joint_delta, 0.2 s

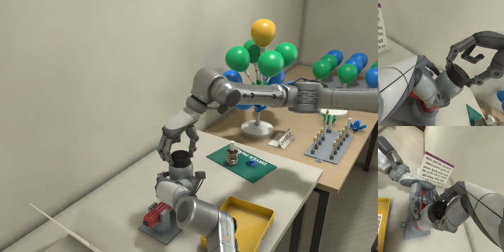R joints 71 28 -51 93 67 -72 13, 689 59 198, 0 -1 -100, 51 86 -1, 49, tips 13 18 134, 27 83 135, 7 84 135, -11 44 67. L joints 24 35 -38 111 8 -34 114, 683 76 139, 32 -90 -31, -94 -34 1, 41, tips 12 -12 134, 17 -91 136, 7 -47 74, -11 -43 66. Torso joints 690. Base. Camera 158 702 735, 54 -70 -46, -80 -59 -4

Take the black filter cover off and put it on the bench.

R508501505501506494501485t504542487i497477495m500478493r500501497 L499499500498498504498485t504458489i504543489m500500497r500499497 B500500500
